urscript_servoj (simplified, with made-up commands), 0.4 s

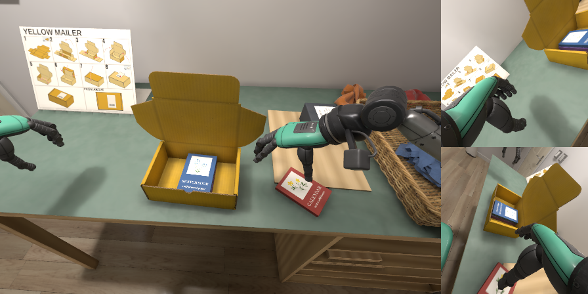R joints 37 60 -33 126 78 -69 -12, 408 -143 947, 0 1 -100, 48 88 1, 96, tips 15 -15 122, 21 107 124, 4 108 125, -12 109 121, -27 104 102. L joints -18 60 35 111 85 -65 -25, 440 424 959, 13 -6 -99, -89 44 -15, 60, tips 15 -9 124, 21 -84 125, 4 -84 125, -13 -85 121, -27 -87 109. Torso joints 265. Base. Head 0 41. Camera 128 0 1318, 68 0 -73, 0 -100 0
right: servoj([0.6446, 1.0548, -0.5751, 2.2014, 1.3656, -1.2067, -0.2174])
right: rq_move(0)
right: set_thumb([0.015, -0.015, 0.122])
right: set_index([0.021, 0.107, 0.124])
right: set_middle([0.004, 0.108, 0.125])
right: set_ring([-0.012, 0.109, 0.121])
right: set_little([-0.027, 0.104, 0.102])
left: servoj([-0.3156, 1.0489, 0.6169, 1.9392, 1.4860, -1.1262, -0.4421])
left: rq_move(97)
left: set_thumb([0.015, -0.009, 0.124])
left: set_index([0.021, -0.084, 0.125])
left: set_middle([0.004, -0.084, 0.125])
left: set_ring([-0.013, -0.085, 0.121])
left: set_little([-0.027, -0.087, 0.109])
set_torso([0.265])
set_base([0.000, 0.000, 0.0000])
set_head([0.0003, 0.7214])

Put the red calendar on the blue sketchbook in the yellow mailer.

right: servoj([0.6570, 1.0551, -0.5666, 2.1274, 1.5092, -1.2514, -0.4874])
right: set_thumb([0.015, -0.022, 0.118])
right: set_index([0.021, 0.114, 0.120])
right: set_middle([0.004, 0.114, 0.121])
right: set_ring([-0.012, 0.115, 0.117])
right: set_little([-0.028, 0.111, 0.098])
left: servoj([-0.3161, 1.0485, 0.6176, 1.9407, 1.4852, -1.1264, -0.4411])
left: rq_move(96)
left: set_middle([0.004, -0.085, 0.125])
left: set_little([-0.028, -0.087, 0.109])
set_base([0.000, 0.000, 0.0002])
